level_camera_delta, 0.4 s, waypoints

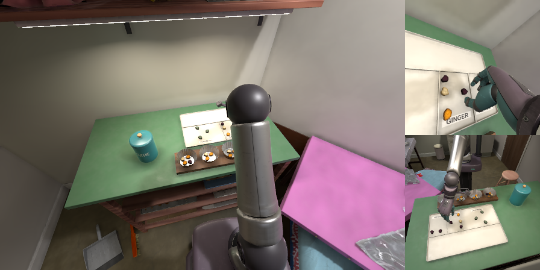R 194 626 673, 0 100 0, 34 0 94, 19, tips 15 23 124, 15 71 126, 6 44 74, -10 40 66, -21 39 60. Base. Camera 691, 0 74 67, 100 0 0

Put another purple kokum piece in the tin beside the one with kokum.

R506538511501500500501t500500500i500500500m500500499r500500500l500500499 B500500500
